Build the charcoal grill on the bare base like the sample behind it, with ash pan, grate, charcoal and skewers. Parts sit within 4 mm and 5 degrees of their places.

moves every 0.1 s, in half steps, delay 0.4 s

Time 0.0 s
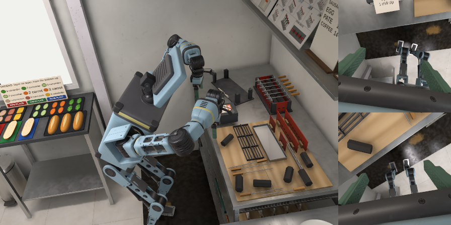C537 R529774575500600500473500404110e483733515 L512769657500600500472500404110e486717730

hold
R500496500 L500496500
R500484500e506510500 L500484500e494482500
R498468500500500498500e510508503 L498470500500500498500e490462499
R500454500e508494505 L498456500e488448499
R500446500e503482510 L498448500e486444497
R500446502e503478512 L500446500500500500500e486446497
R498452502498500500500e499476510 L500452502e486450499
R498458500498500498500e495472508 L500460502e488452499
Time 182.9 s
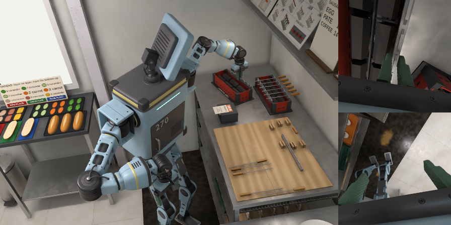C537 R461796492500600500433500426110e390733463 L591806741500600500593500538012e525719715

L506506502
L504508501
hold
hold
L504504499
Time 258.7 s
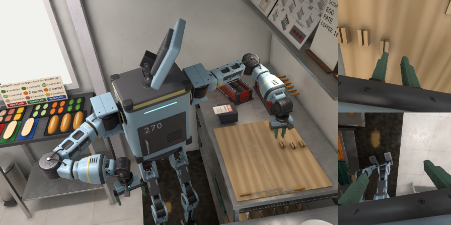C537 R418796492500600500408500461110e341733496 L615803578500600500400500507026e586722644

L493508388498568500500e511524400
L493508388500568500500e504518395
L493508388500568500500
L492510392500566500500
L493508398498560500500
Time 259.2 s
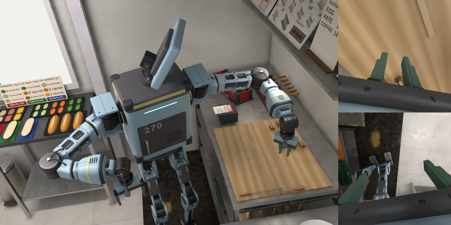C537 R418796492500600500408500461110e341733496 L612806544500600500428500569029e594732614

L494506422500548498500
L495504446500534498500
L498502472500518500500
hold
hold
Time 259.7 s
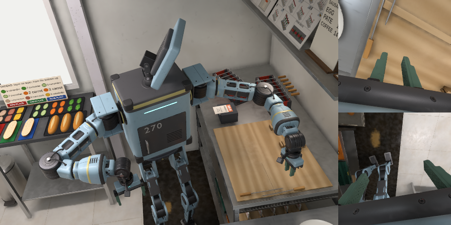C537 R418796491500600500408500461110e341733496 L610808516499600500478500598029e591737588

hold
L515510492
L530522482
L533542477500498500500
L530554482
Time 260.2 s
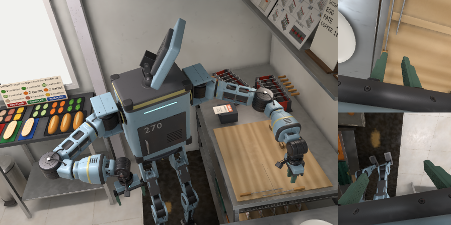C537 R418796492500600500408500461110e341733496 L610808511500600500490500599029e589738584

L519552489
L508540497
L502522500498500498500
L500508500
L502500500
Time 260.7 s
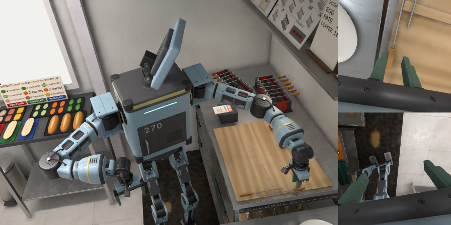C537 R418796491500600500408500461110e341733496 L616818507499600501489499599029e584744573

L500500498500500500471
hold
hold
hold
hold
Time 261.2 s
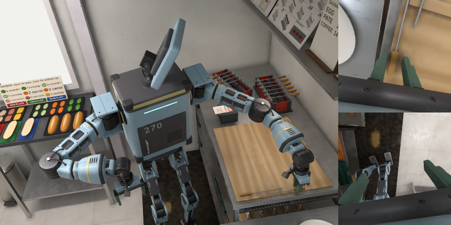C537 R418796492500600500408500461110e341733496 L617822506500600500489500599029e583746573

hold
L502478502
L500456500
L500436500e514464514
L498426500e514460514
L500420500e514460514
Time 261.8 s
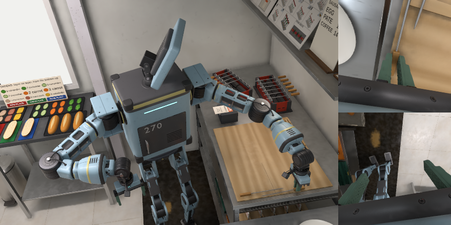C537 R418796491500600500408500461110e341733496 L617821506500600500489500599012e584745573

L498428500
L500440498
L500454498
L500478500
hold
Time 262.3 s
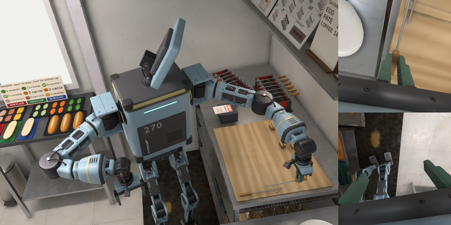C537 R418796492500600500408500461110e341733496 L617802506500600500489500599012e587735577

L500500500
hold
B500499501
B496496510
B491489526
B485482544
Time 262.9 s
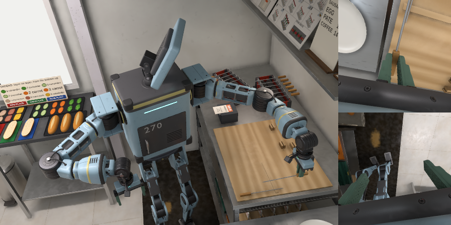C537 R418796492500600500408500461110e341733496 L617795506500600500489500599012e588733578

B481476557
B479473563
B480473561
B482477554
B486483541
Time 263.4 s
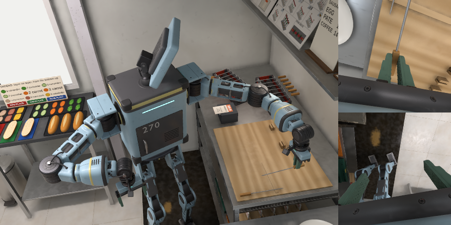C537 R421796491500600500413500451110e344733486 L617796529500600500477500597012e579733596

B493491523
hold
hold
hold
hold
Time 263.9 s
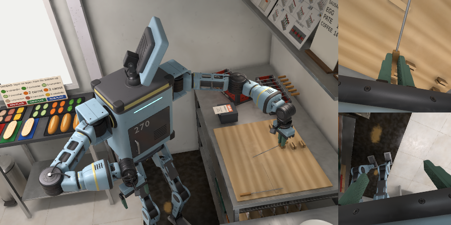C537 R424796490500600500423500437110e350733472 L610795561500600499461501592012e562733622

hold
hold
hold
hold
hold
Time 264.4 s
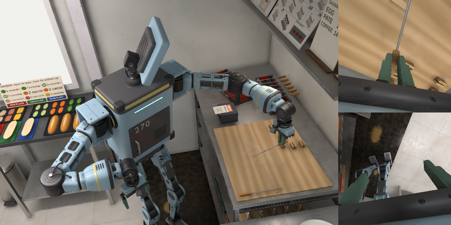C537 R424796490500600500423500437110e350733472 L611795561500600500461500592012e563733621

hold
L493486519500488500500
L485476542500476500500
L478478571500460500500
L471488593500448502500
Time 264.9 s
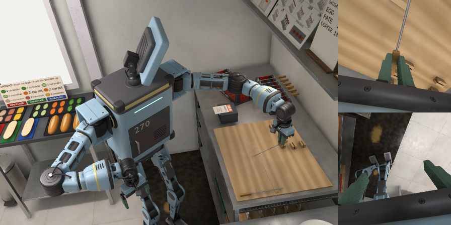C537 R424796490500600500423500437110e350733472 L611795561500600500461500592012e563733621

L465496604500440502500
L462498607500436502500
L462502611500434502500
L461504613500434502500
L461504613500434502500
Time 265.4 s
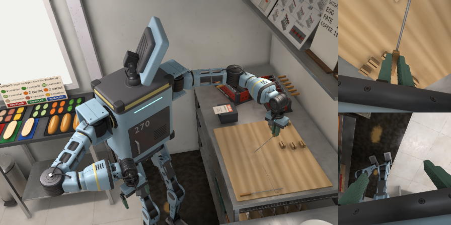C537 R425796490500600500423500437110e350733472 L606791577500600500433501574012e563731638

L463502614500432500500
L463502614500432500500
L461502613498434502500e436474585
L461504613498434500500
L461504613500434500500
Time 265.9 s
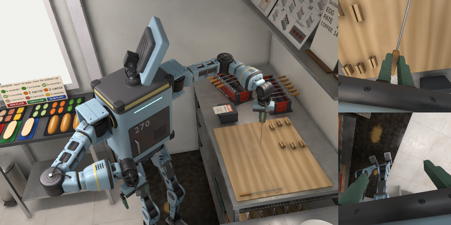C537 R425796490500600500423500437110e350733472 L596792607500600499402500522012e553727668

L461502613500434500500
L463502614500434500500e420476558
L463504614500432500500e419480552
L461504613498432500500e418480545
L461502613500434500500e419480538
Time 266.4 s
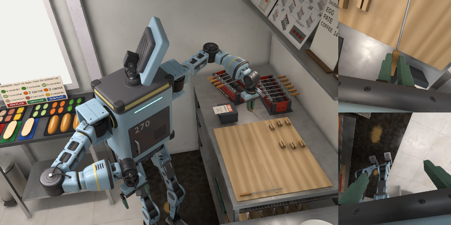C537 R425796490500600500423500437110e350733472 L585793641501600498411500455012e531718694

L461502615500434500500e422482530
L463502614500434500500e427486525
L463502614500434498500e430488521
L461504613500436498500e437492516
L461506613500434498500e442494511
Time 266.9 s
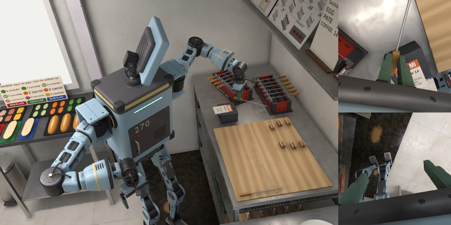C537 R424796490500600500423500437110e350733472 L576794669502600498449499414012e513713704

L464508612500436500500e450498508
L465510602502440500500e461504506
L475516577502456498500e475506504
L484520550500472498500
L492512523500486500500
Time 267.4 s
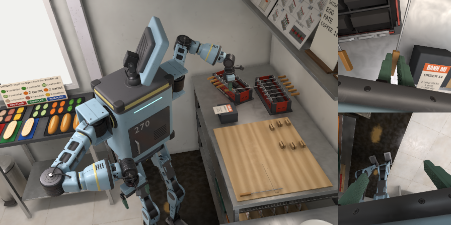C537 R424796490500600500423500437110e350733472 L565796702503600499514499401012e492711710

hold
L500500500
hold
L500502500
L498508502
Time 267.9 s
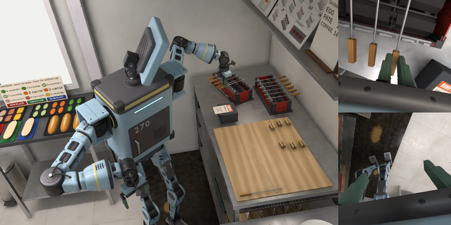C537 R425796490500600500423500437110e350733472 L561799714504600500538499407012e489712710

L497514504
L498524502
L500532500
L500524500
hold
hold
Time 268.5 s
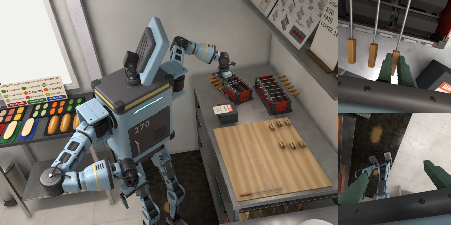C537 R425796490500600500423500437110e350733472 L561800715504600500537499407012e489713710

hold
hold
L500502500500500502511
hold
L500502500500500500500
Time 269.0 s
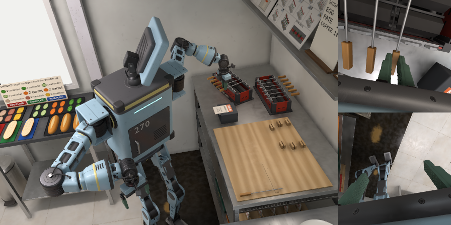C537 R424796490500600500423500437110e350733472 L561805715504600501537499407012e490714711

hold
hold
L500498500
hold
hold
hold
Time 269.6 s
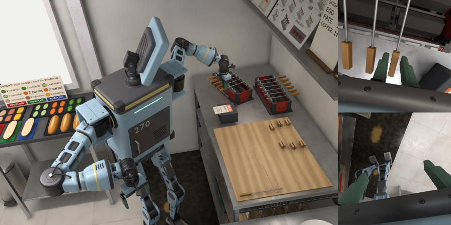C537 R424796490500600500423500437110e350733472 L561805715504600501537499407023e490715711

L500472500
L501444494
L505432466
L513440431500502500500
L521468398500504502500e521480495
L524498378500506502500e539496494
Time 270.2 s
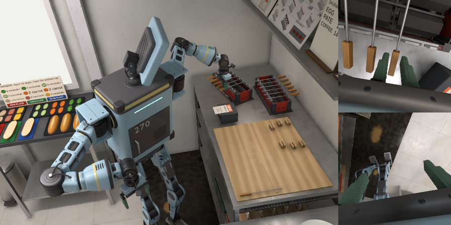C537 R425796490500600500423500437110e350733472 L561801715504600501537499407023e489711710

L527512369500506500500e556500491
L526514366500506500500e567504486
L524510364e574510483
L524512366498504502500e581516477
L522512366498506502500e588522472
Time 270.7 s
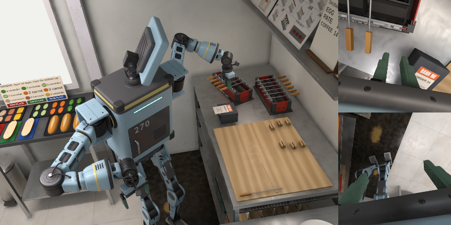C537 R424796490500600500423500437110e350733472 L564791695503600501535500406023e493707709

L520512365500506500503e591526464
L516512365500506500500e592530456
L509514366500506502500e594536444
L508512364498506500500e589540439
L506512365498504500500
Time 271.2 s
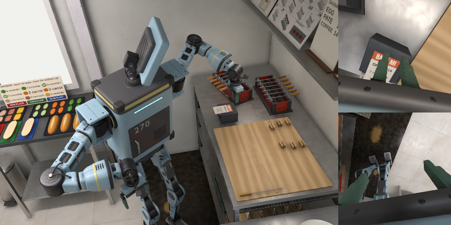C537 R424796490500600500423500437110e350733472 L570795659502600500530500405023e513710703

L503512367500504500500
L499512366500506500500
L498512364500506500500
L496512364500506500500
L493512365500506500500
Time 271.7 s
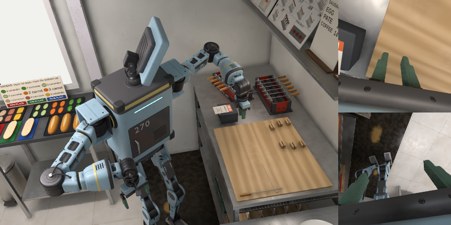C537 R424796490500600500423500437110e350733472 L573798619502600500525500403026e543722684

L491512367500506500503e545534384
L489512367498506500500e536528380
L487512366498506500500e524526376
L485512366500506500500
L485512366500506500500
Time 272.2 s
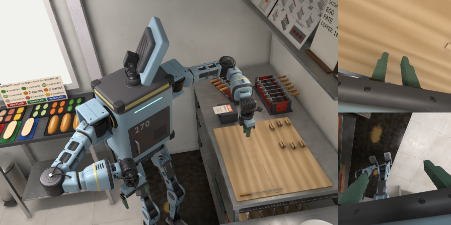C537 R425796490500600500423500437110e350733472 L572801586501600501521500402026e557732661

L483514366
L483510366498506500500
L483510366498506500500
L483510368498506500500e459506368
L484510376498506500500e448500372
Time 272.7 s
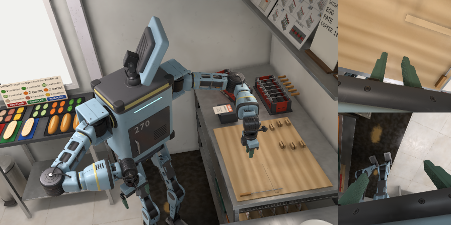C537 R425796490500600500423500437110e350733472 L568804547501600501515501401029e561740619

L488508387e436500380
L491508405498504500500e434500396
L493508430
L496504459
hold
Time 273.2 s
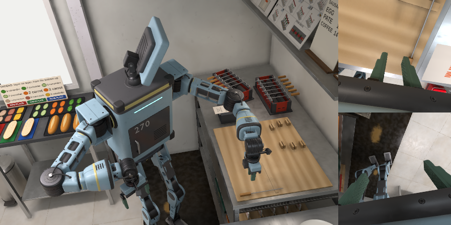C537 R425796490500600500423500437110e350733472 L563807515500600500511500401029e553742591

hold
hold
L492512513
L480526523
L479546527
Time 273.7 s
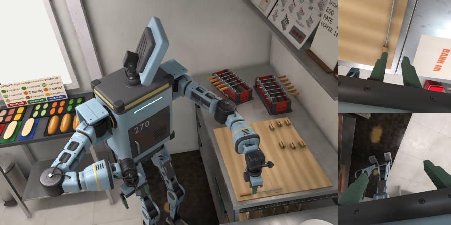C537 R424796490500600500423500437110e350733472 L561808499500600500509500400029e540742573

L482558521
L488554512
L495538505
L500520502
hold
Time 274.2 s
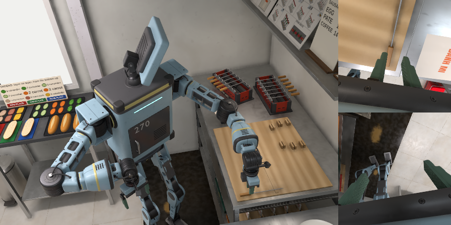C537 R424796490500600500423500437110e350733472 L558813503500600500509500400029e543745578

hold
L500500500500500500471
hold
hold
hold
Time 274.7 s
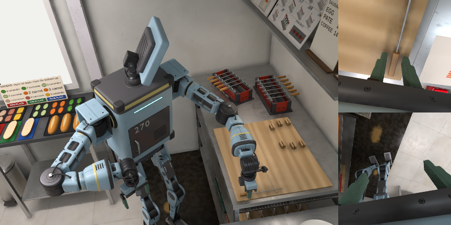C537 R424796490500600500423500437110e350733472 L556822505500600500509500400029e542750579

hold
hold
L500472500
L500442502
L504418511e531456521
L504414525e537454532
